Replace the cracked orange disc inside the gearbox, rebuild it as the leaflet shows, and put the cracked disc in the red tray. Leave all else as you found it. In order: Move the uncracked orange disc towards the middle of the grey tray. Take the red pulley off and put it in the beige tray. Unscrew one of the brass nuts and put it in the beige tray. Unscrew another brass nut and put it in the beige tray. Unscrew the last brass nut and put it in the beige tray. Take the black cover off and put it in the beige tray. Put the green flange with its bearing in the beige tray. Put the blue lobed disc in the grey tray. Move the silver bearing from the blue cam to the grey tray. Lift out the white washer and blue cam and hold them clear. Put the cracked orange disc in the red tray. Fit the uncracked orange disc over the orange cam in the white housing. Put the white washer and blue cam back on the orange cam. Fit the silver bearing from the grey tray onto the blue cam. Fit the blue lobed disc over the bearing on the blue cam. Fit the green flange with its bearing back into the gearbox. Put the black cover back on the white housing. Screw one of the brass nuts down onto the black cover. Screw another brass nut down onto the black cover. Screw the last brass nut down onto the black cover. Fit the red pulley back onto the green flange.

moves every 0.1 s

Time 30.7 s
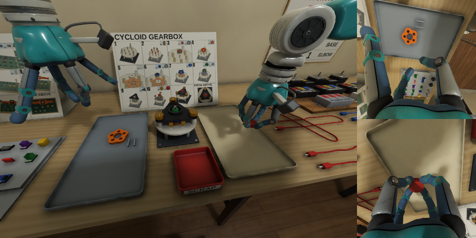C538 R554560316500600500443500582021t500483623i517500622m500518623r481500622e619482291 L446533307500600500589500454022t500518623i592500612m500482623r409500613e385475268 E490538

R506519500500501500500i484501492m499480490r519501490
R502519499i484501492m499480490r519501490
R500514500i484501492m498480490r519501490
R501509499i484501492m498480490r519501490
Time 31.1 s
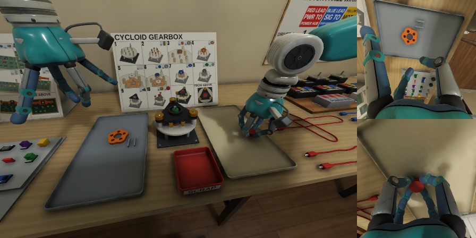C538 R556569316500600500444500583021t500483623i517500622m500518623r481500622e618486291 L446533307500600500589500454022t500518623i592500612m500482623r409500613e385475268 E490538

R500505499i484501492m498480490r519501490
R499504499i484501492m498480490r519501490
Ri484501492m498480490r519501490
Ri484501492m498480490r519501490
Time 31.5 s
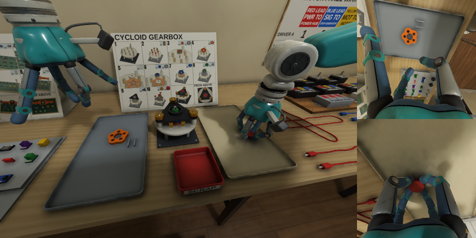C538 R556571316500600500444500583021t500483623i517500622m500518623r481500622e618488291 L446533307500600500589500454022t500518623i592500612m500482623r409500613e385475268 E490538

Ri484501492m498480490r519501490
Ri484501492m498480490r519501490
Ri484501492m498480490r519501490
R501499500i484501492m498480490r519501490
R501500500i484501492m498480490r519501490
Ri484501492m498480490r519501490
Ri484501492m498480490r519501490
Ri484501492m498480490r519501490
Ri484501492m498480490r519501490
Ri484501492m498480489r519501490
Ri484501492m498480489r519501490
Ri484501492m498480489r519501490
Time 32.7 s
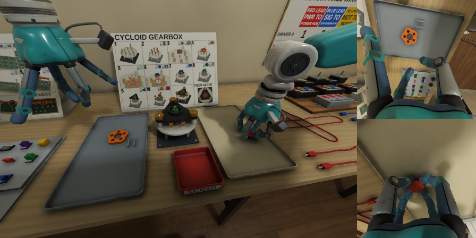C538 R556571316500600500444500583021t500483623i517500622m500518623r481500622e618488291 L446533307500600500589500454022t500518623i592500612m500482623r409500613e385475268 E490538

R500500499i484501492m498480490r519501490
Ri484501492m498480490r519501490
Rt499513494i484501492m497480490r519501490
R500501499i484501492m497480490r519501490
Ri484501492m497480490r519501490
Ri484501492m497480490r519501490
Ri484501492m497480490r519501490
Ri484501492m497480490r519501490
Rt500509496i488501495m498485493r515501493
Rt500503499i496500499m499494498r505500498
Rt500499500i501500500m500501500r499500500
Rt500498500i502500500m500502500r498500500
